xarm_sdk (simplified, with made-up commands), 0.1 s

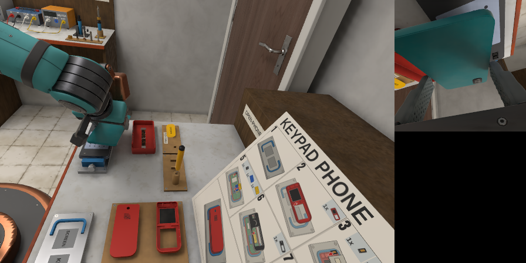R 436 210 80, -3 62 -79, -100 -2 3, 74. Camera 628 -303 450, 8 82 -57, 99 1 15
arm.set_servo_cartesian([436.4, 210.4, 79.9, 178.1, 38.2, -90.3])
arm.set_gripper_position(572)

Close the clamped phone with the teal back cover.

arm.set_servo_cartesian([407.2, 196.7, 63.7, 179.4, 41.4, -80.9])
arm.set_gripper_position(497)
